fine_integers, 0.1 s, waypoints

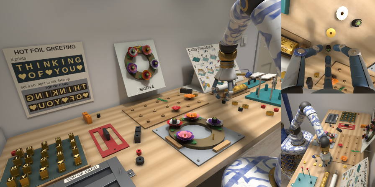R 451 -253 35, -1 0 -100, 2 100 0, 33, tips 0 -24 146, 21 12 147, -21 12 147. Base. Camera 6 460 344, 83 -45 -32, -50 -86 -9
45141,-25306,3499,-341,-31326,28,3257,0,-2447,14631,2092,1197,14664,-2104,1215,14665,0,0,0

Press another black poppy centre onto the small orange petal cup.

45222,-25266,2349,-96,-31309,-46,3406,0,-2503,14628,2189,1265,14665,-2212,1258,14667,47,55,-7
